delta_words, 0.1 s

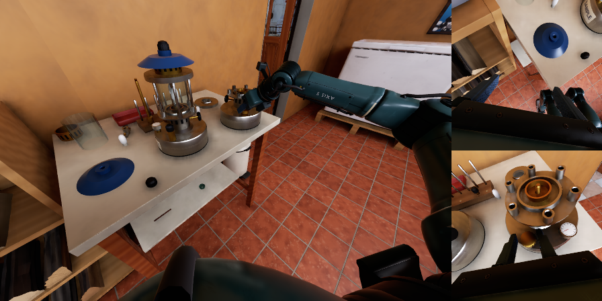R 75 253 559, -41 69 59, 82 0 57, 39. L -436 199 110, 1 91 42, 100 0 -3, 110. Base. Camera 345, 0 64 77, 100 0 0

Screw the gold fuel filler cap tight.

R right 1 down 1 away 1 ccw 18 L right 0 B500500500
